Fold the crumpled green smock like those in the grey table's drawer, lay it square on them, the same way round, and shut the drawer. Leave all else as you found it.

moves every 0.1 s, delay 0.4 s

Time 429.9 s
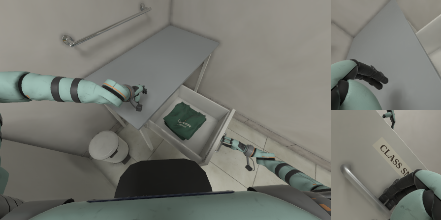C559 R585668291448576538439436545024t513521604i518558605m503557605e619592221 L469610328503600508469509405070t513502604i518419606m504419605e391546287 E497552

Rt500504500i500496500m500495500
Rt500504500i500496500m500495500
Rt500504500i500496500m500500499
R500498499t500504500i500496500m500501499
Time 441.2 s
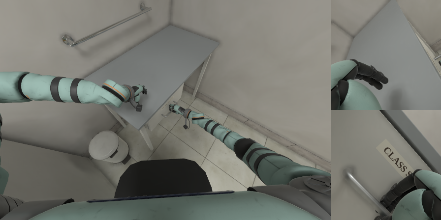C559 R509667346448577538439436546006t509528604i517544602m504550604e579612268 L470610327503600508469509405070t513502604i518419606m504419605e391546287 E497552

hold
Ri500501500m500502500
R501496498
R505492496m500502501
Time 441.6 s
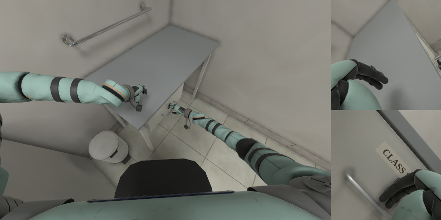C559 R509667346449577538438436545036t512514604i518562605m504562605e581611268 L470610328503600508469509405070t513502604i518419606m504419605e391546287 E497552

R507488494
R508486494
R508487493m500499500
R508487493
R508487494
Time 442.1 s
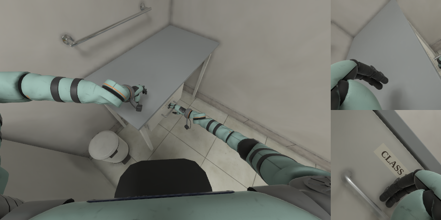C559 R510665345449577537438436545036t513515605i517563605m504564605e583611267 L470610328503600508469509405070t513502604i518419606m504419605e391546287 E497552

R508486494
R506488494
R503493496
hold
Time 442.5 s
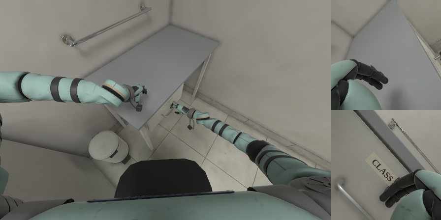C559 R514660342449577537437437545036t513515605i517563605m504564606e590608265 L470610328503600508469509405070t513502604i518419606m504419605e391546287 E497552

hold
hold
hold
R501498500
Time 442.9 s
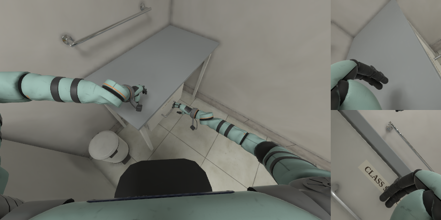C559 R516656340449577538437436545036t513515605i517563605m504564606e595606263 L469610328503600508469509405070t513502604i518419606m504419605e391546287 E497552

hold
R501499500
hold
R500498499
hold
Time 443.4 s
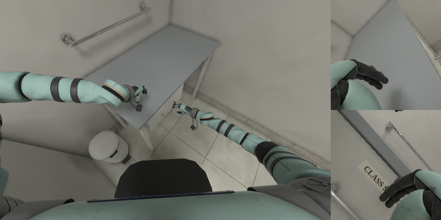C559 R517656341449577537438436545036t513515605i517563605m504564606e595606263 L470610328503600508469509405070t513502604i518419606m504419605e391546287 E497552

R502496498t500496499i500504500m500504499 L500498499t500505500i500496500m500496500
R507489496499501499500t500491499i500510500m500510499 L499495498t500509499i500492499m500491500
R511483493498502497500t500485500i500515500m500515500 L498493497m500492500
R511481492498502497500t500483500i500517500m500517500 L498493496i500496499
R511482492498502498500t500483499i500514500m500517500 L498493496
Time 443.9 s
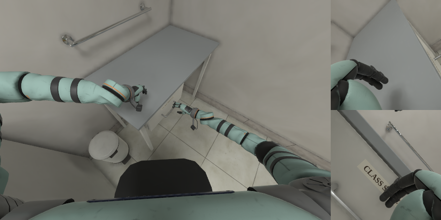C559 R517656341449577537438436545036t513515605i517563605m504564606e595606263 L470610328503600508469509405070t513502604i518419606m504419605e391546287 E497552

R512482492498502497500t500488499 L498493497
R512482493498502497500i500506499 L498493497
R512482493498501498500 L499493497
R511482493497501497500 L498494497
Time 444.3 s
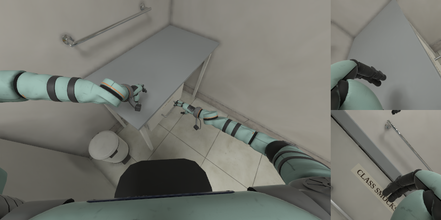C559 R521650338452580537437439548064t512501605i518578605m504578605e602601263 L469608327503600508469509405081t513510604i518411604m504411606e390545286 E497552

R511482495497502497500 L496494496500499500500
R511482495497503497500 L494493496500498500500
R510482496498502497500 L493493497500497500500
R510483496498502497500 L493493497500497500500
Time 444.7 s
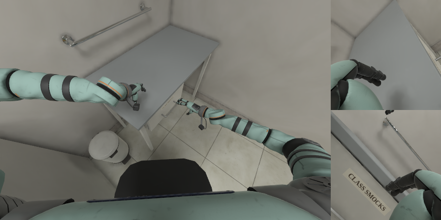C559 R527643335456583536436444552081t512490603i518588605m504589605e611593263 L468605326503600508469509405081t513510603i518411604m504410606e389543285 E497552

R510483496497503497500 L493493497500498500500
R510483495497503497500 L494493497500498500500
R511482495497502497500 L494493497500498500500
R511482496497502498500 L493493496500498500500
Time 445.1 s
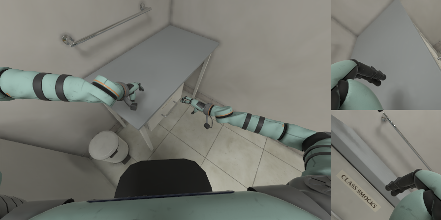C559 R532636333462586534435449557081t512490603i518588605m504589605e617582265 L466603325502600508471509405081t513510603i518411604m504410606e387541284 E497552

R510483496497502497500 L493493496500498500500
R510483496497502497500 L494493497500497500500
R510482496497503497500 L494493497
R509485496498502497500 L495494497500499500500
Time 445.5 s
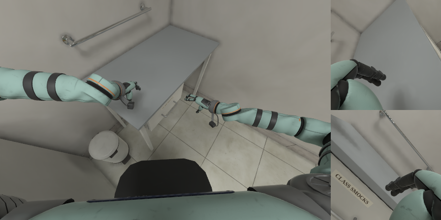C559 R537629332468589531435455562081t512490603i518588605m504589605e622571266 L463601324502600508475509404081t513510603i518411604m504410606e385539282 E497552

R505492497499501499500 L497496498500499500500
hold
hold
hold
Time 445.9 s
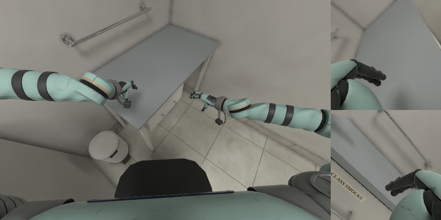C559 R542622330473592528436461566081t512490603i518588605m504589605e624560266 L460598323502600508478509403081t513510603i518411604m504410606e383537279 E497552

hold
hold
hold
hold
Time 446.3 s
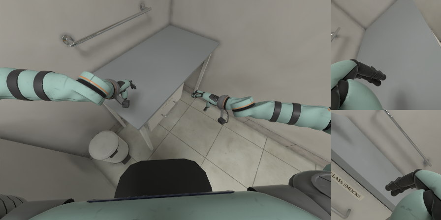C559 R543620330474592528437462567081t512490603i518588605m504589605e625557265 L460597323502600508479509403081t513510603i518411604m504410606e383537279 E497552

hold
hold
hold
hold
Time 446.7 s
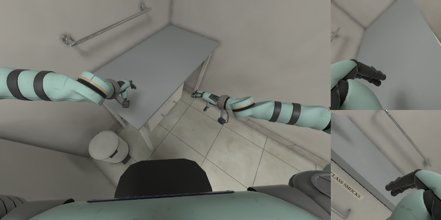C559 R543620330474592528436462567081t512490603i518588605m504589605e625557265 L460597323502600508479509403081t513510603i518411604m504410606e383537279 E497552

hold
hold
hold
hold
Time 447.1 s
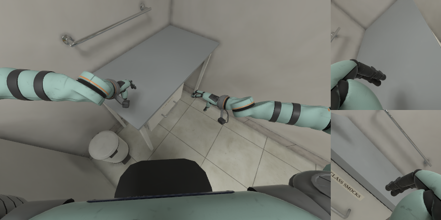C559 R543620330474592528436462567081t512490603i518588605m504589605e625557265 L460598323502600508479509403081t513510603i518411604m504410606e383537279 E497552

done
